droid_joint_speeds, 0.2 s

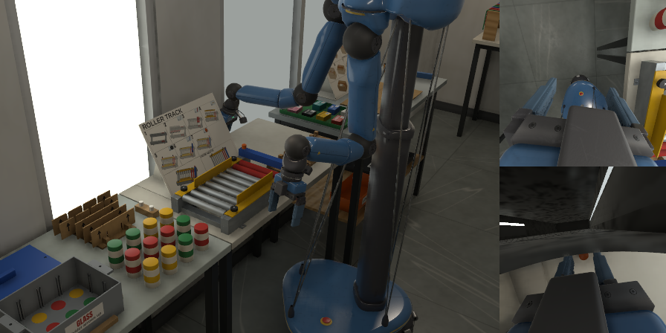R joints 26 11 78 -2 -73 8, 510 -431 34, 23 -14 -96, -55 -84 -1, 38. L joints 40 -15 127 1 -102 -2, 304 399 147, 14 10 -98, 62 -79 0, 94. Torso joints 777. Base. Camera 454 1848 1081, -3 -88 -47, -100 2 2

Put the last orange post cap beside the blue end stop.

[-0.01, 0.03, -0.24, 0.00, 0.21, 0.02, 0.60, 0.00, 0.00, 0.00, 0.00, 0.00, 0.00, 0.00, 0.000, 0.000, 0.000, 0.00]
